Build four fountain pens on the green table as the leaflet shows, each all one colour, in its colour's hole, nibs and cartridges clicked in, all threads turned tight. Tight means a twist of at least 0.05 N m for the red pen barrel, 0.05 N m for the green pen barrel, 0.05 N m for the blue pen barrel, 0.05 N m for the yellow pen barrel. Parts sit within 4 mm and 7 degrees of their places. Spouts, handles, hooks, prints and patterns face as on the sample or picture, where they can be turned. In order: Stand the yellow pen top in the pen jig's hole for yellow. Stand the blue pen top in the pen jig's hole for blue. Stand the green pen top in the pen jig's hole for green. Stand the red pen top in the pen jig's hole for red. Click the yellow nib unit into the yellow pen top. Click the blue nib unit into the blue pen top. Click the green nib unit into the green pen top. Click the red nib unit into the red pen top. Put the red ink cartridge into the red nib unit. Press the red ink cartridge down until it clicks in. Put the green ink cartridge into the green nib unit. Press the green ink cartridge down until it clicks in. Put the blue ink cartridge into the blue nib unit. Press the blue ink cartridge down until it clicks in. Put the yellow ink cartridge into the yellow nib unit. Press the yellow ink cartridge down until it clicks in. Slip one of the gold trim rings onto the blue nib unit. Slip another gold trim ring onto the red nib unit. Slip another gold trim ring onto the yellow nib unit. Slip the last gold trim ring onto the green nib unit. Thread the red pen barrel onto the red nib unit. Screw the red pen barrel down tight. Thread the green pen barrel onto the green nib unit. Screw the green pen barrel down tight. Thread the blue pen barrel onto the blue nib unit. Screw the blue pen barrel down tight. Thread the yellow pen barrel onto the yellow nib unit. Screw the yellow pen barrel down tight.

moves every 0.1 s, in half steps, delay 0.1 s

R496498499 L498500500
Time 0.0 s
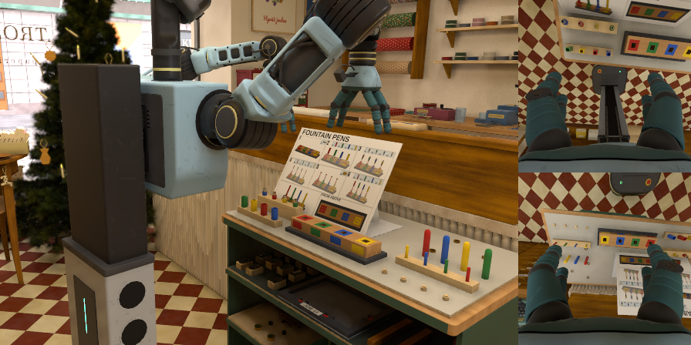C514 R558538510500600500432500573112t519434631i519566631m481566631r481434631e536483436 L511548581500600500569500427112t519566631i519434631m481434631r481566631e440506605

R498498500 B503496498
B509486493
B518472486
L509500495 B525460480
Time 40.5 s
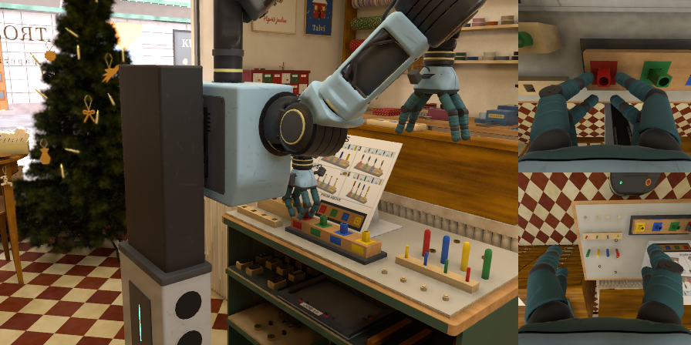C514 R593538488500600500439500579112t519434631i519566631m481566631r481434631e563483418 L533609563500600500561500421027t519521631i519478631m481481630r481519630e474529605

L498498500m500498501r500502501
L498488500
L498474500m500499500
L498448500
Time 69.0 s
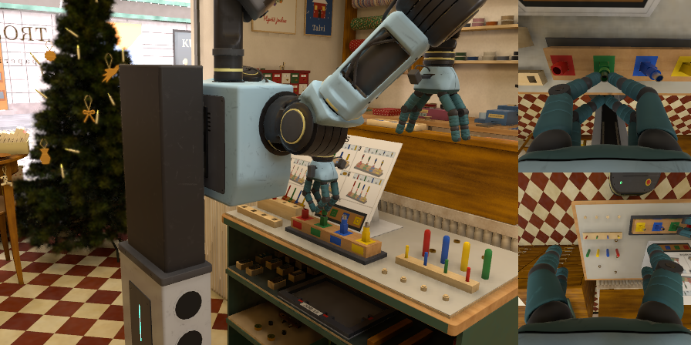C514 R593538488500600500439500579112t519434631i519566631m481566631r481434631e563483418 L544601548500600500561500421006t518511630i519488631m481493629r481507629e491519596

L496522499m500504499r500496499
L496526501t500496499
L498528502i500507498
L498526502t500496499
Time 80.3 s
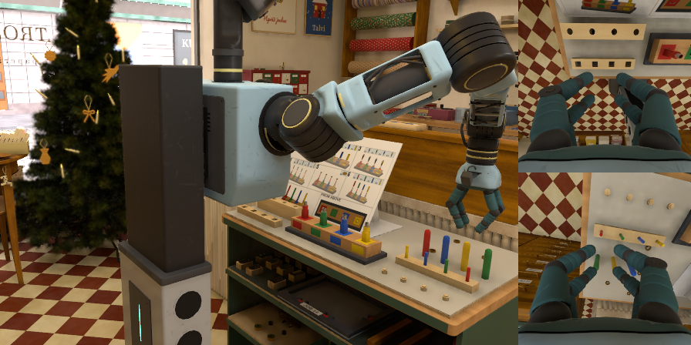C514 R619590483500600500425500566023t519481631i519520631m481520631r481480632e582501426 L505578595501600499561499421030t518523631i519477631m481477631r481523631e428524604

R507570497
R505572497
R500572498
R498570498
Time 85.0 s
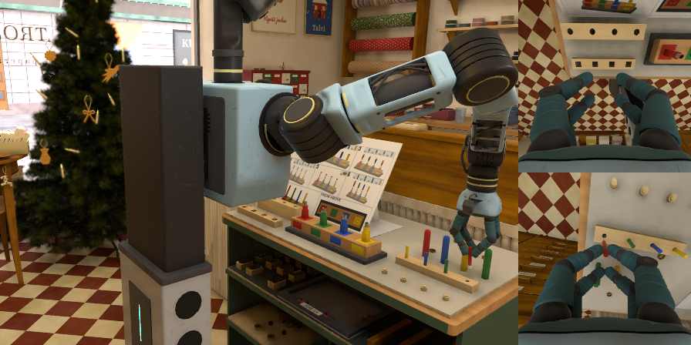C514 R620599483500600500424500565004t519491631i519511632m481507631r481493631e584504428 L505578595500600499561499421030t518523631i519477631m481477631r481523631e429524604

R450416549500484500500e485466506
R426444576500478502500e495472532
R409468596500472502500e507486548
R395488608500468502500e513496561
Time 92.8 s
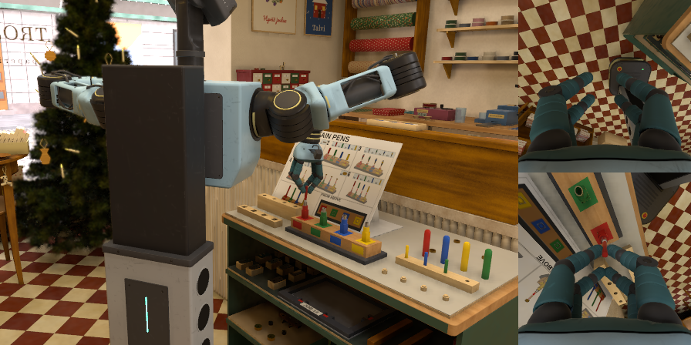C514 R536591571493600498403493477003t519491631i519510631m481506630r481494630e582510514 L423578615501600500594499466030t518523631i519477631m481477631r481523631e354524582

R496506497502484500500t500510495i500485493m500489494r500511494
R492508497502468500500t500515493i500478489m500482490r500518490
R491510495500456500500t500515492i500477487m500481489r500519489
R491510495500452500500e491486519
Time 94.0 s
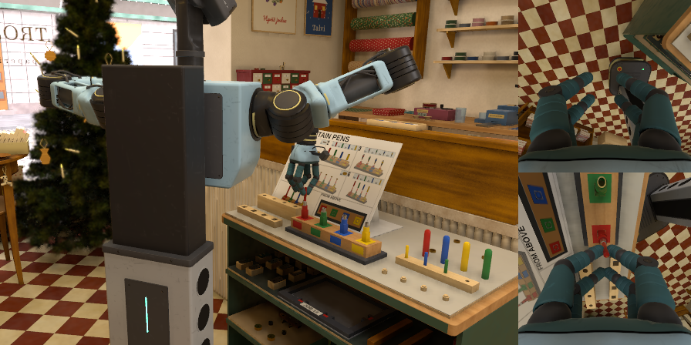C514 R533593570494600495421492439001t519492630i519510631m481505630r481495630e580507518 L423578615501600500594499466030t518523631i519477631m481477631r481523631e354524582

R501502496t500507497i500488494m500490495r500510495
R501500496t500501500i500500499m500501500r500501500
Rt500498500i500502500m500502500r500498500
R500502498t500496500i500504500m500504500r500496500
R500504498t500489500i500509500m500510500r500489500
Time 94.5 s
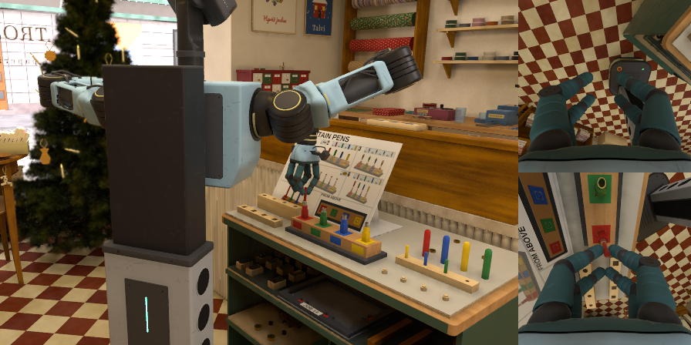C514 R533593570494600495421492439006t519490630i519513631m481508630r481492630e580507517 L423578615501600500594499466030t518523631i519477631m481477631r481523631e354524582

R500506498502500498500t500475500i500523500m500523501r500477501
R498512498t500468500i500531500m500533501r500467501
R498516498503500496500t500475500i500524499m500528500r500472500
R498522498i500514499m500518500r500481500
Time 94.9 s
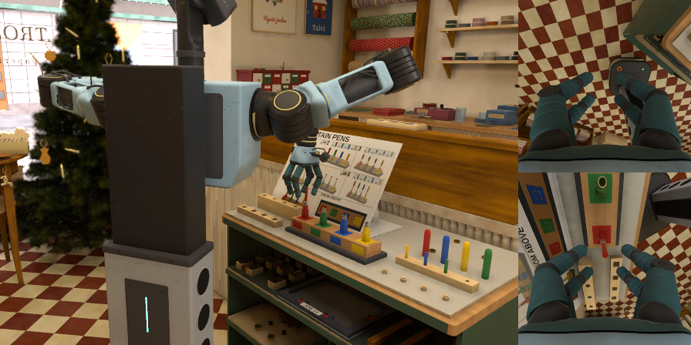C514 R533595570495600496421493439063t519460631i519539632m481536631r481465631e580507518 L423578615501600500594499466030t518523631i519477631m481477631r481523631e354524582

R500526498503500496500
R500530498505500497500m500504500
R500532498505500497500
R498532498505500497500
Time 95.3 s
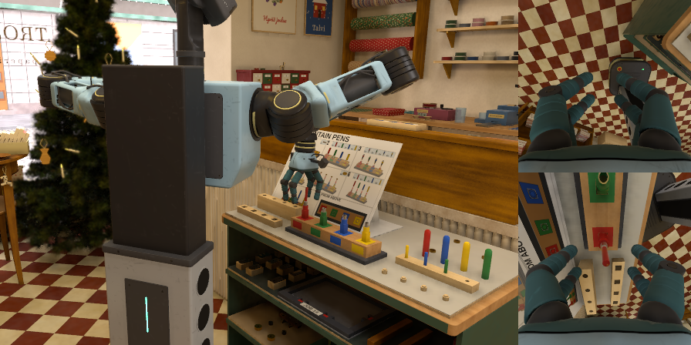C514 R533599570497600497421496439072t519456631i519544631m481544631r481456631e580507520 L423578615501600500594499466030t518523631i519477631m481477631r481523631e354524582

R498530498503500496500
R498528498503500496500
R500524498503500496500
R500518498
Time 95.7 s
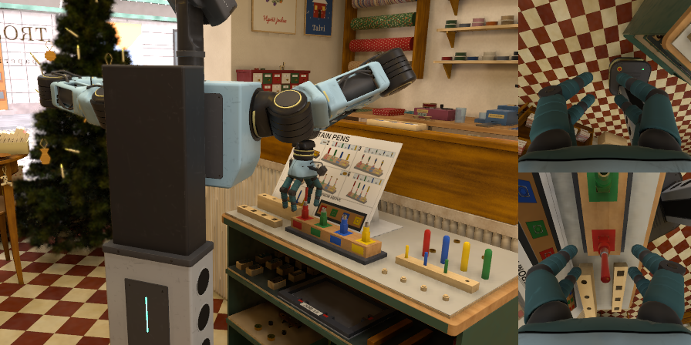C514 R533604570499600499421499439072t519456631i519544631m481544631r481456631e579508524 L423578615501600500594499466030t518523631i519477631m481477631r481523631e354524582

R500512498502500498500
hold
R500502498
hold
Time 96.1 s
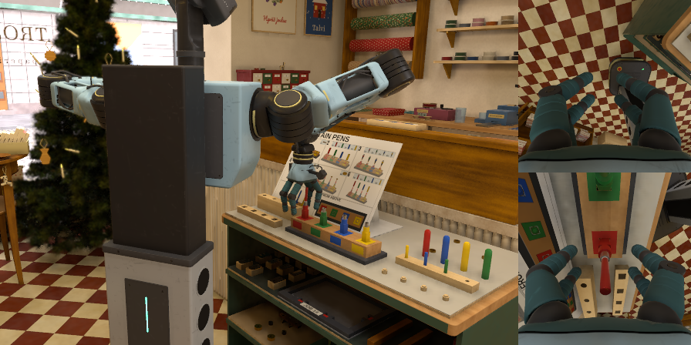C514 R533606570500600500421500439072t519456631i519544631m481544631r481456631e579508525 L423578615501600500594499466030t518523631i519477631m481477631r481523631e354524582

hold
R501510494
R503518492
R503524492
R503524494
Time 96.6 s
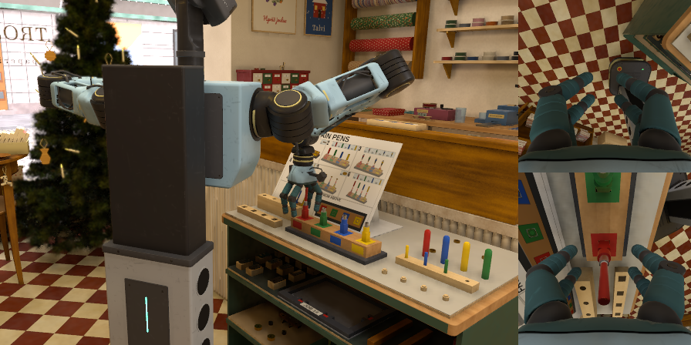C514 R534609569500600500421500439072t519456631i519544631m481544631r481456631e579509525 L423578615501600500594499466030t518523631i519477631m481477631r481523631e354524582

R501516496
R500510500
R498504502
R497504506
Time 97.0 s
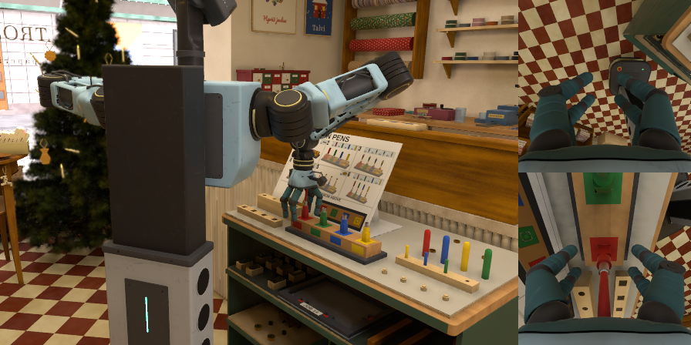C514 R534610569500600500421500439072t519456631i519544631m481544631r481456631e578510527 L423578615501600500594499466030t518523631i519477631m481477631r481523631e354524582

R499508504
R502514502
R502520498
R501524496
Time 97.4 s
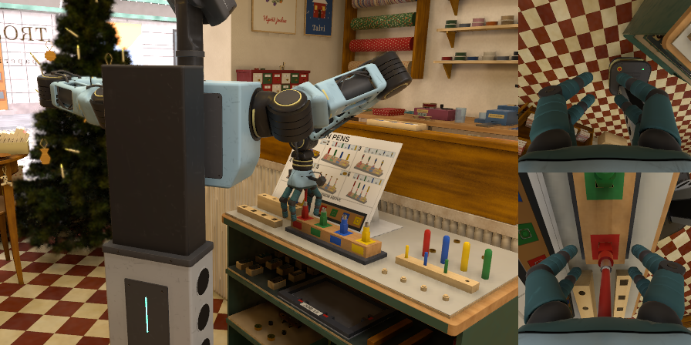C514 R533611570500600500421500439072t519456631i519544631m481544631r481456631e578510528 L423578615501600500594499466030t518523631i519477631m481477631r481523631e354524582

R501524496
R503526496
hold
hold
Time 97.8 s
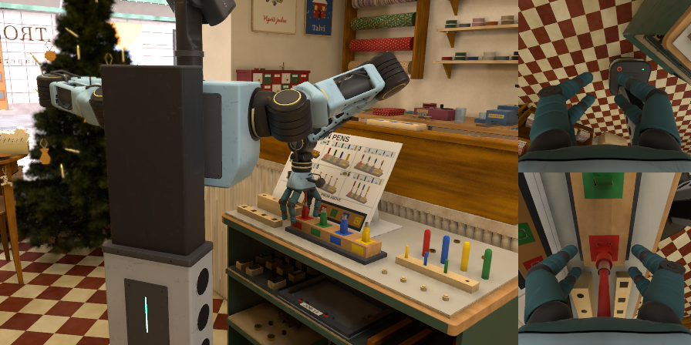C514 R533612570501600499421500439072t519456631i519544631m481544631r481456631e577511529 L422578615501600500594499466030t518523631i519477631m481477631r481523631e354524583

hold
R503492496t500512500i500487500m500488500r500511500
R502468498e510492473
R500456498t500512500i500488500m500488500r500511500
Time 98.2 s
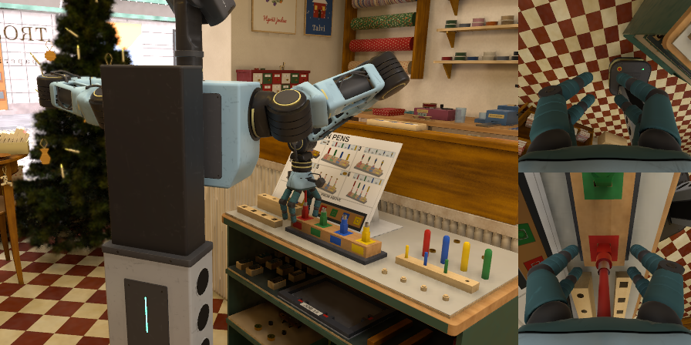C514 R533611570500600499421500439056t519464631i519536631m481537631r481462632e578510528 L423578616501600500594499466030t518523631i519477631m481477631r481523631e354524583

R498452498t500512500i500488500m500488500r500512500
R497446495t500510500i500490500m500489500r500512500
R498434498t500504499i500493499m500493499r500507499
R498420500t500503500i500496500m500496500r500505500
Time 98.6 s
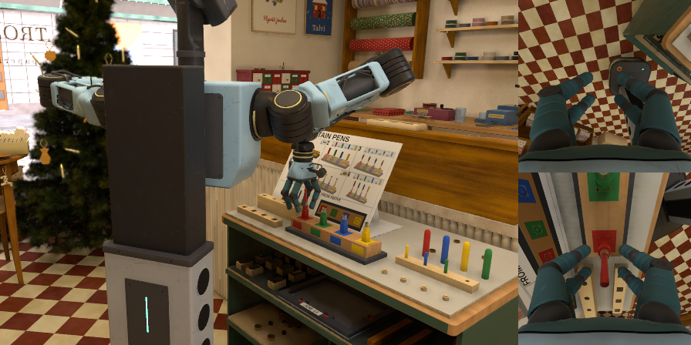C514 R533602570500600500421500439033t519475631i519525631m481526631r481474631e579507522 L423578615501600500594499466030t518523631i519477631m481477631r481523631e354524582

R500412498t500505499i500493498m500493498r500507498
R502410498t500511498i500486496m500485496r500515496e502480460
R503416496t500502500i500496500m500496499r500505499e504484462
R503434496t500497501i500504501m500504501r500497501e502490474
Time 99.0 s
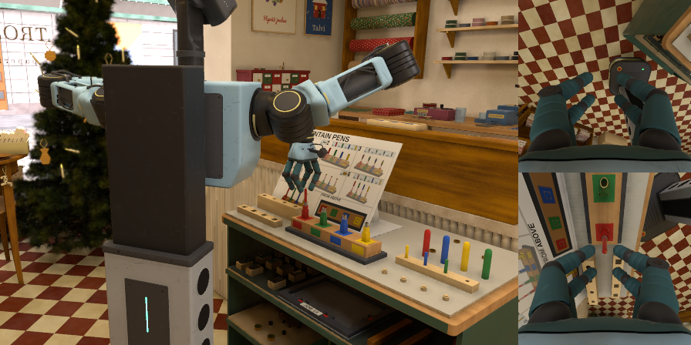C514 R533587570500600501421500439017t519483629i519515629m481516629r481484629e579503515 L423578615501600500594499466030t518523631i519477631m481477631r481523631e354524582

R503454496
hold
R500490498i500503501m500502501
hold
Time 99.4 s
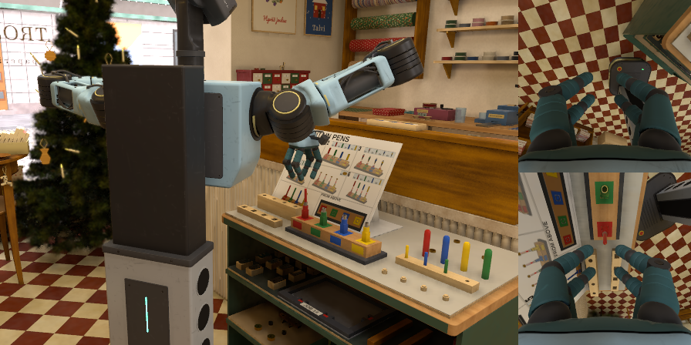C514 R534581570500600500421500439029t519477631i519522630m481523631r481478631e579502513 L423578615501600500594499466030t518523631i519477631m481477631r481523631e354524582

hold
hold
B500499497
B499496487
B497491473
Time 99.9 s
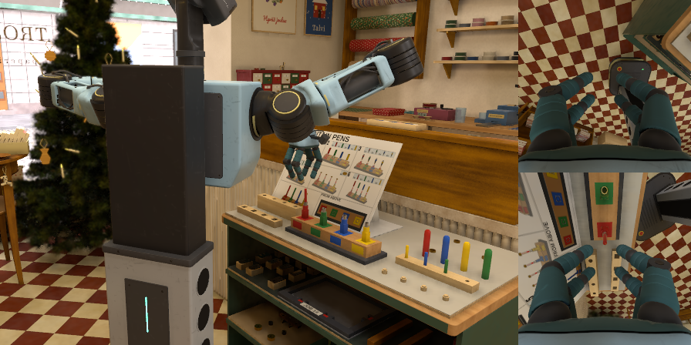C514 R535581569500600500420500440030t519477631i519524631m481523631r481478631e580502511 L424578616501600500594499465030t518523631i519477631m481477631r481523631e355524583

B495486458
B494482446
B493479436
B492477428
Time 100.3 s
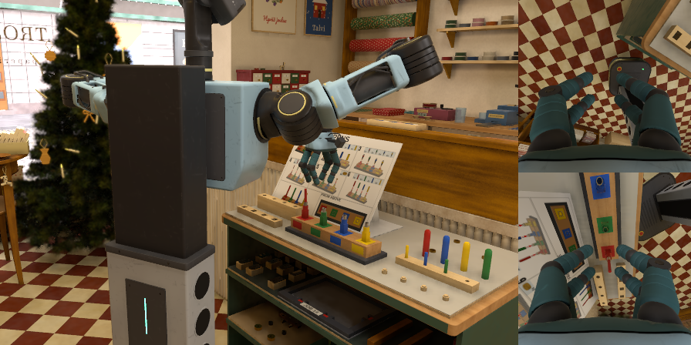C514 R549581552500600500412500452030t519477631i519524631m481523631r481478631e585502488 L447578614501600500588499452030t518523631i519477631m481477631r481523631e373524593

B491476423
B491475422
B491476424
B492477428
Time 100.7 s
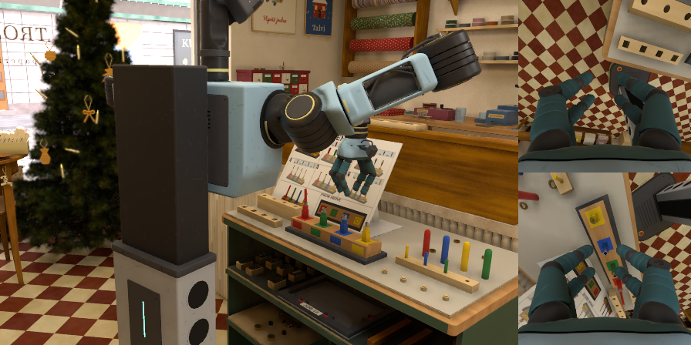C514 R565581523500600500404500473030t519477631i519524631m481523631r481478631e587502453 L479578607500600500575499434030t518523631i519477631m481477631r481523631e403524602

B492480435
B494482446
B495486458
B497491472
